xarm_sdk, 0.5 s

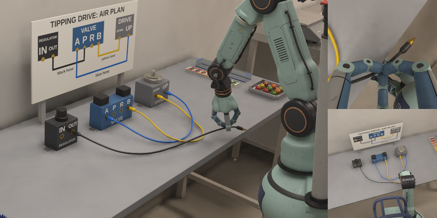R 224 -251 899, -20 -21 -96, -95 26 15, 1, tips 0 -8 134, 7 4 130, -9 6 133. Base. Camera 76 1590 1769, 19 -89 -41, -96 -25 9
arm.set_servo_cartesian([224.1, -251.0, 899.0, 171.2, -14.6, -103.0])
arm.set_gripper_position(9)
arm.move_thumb(0.0, -7.5, 133.9)
arm.move_index(6.7, 4.3, 130.1)
arm.move_middle(-8.7, 6.3, 133.1)
base.move(0.0, 0.0, 0.0)

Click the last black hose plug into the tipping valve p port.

arm.set_servo_cartesian([244.9, -270.8, 898.1, 168.7, -18.1, -87.6])
arm.set_gripper_position(0)
arm.move_thumb(0.0, -2.5, 129.5)
arm.move_index(5.1, 3.0, 128.5)
arm.move_middle(-1.6, 1.4, 127.8)
base.move(-0.1, 0.0, 0.0)
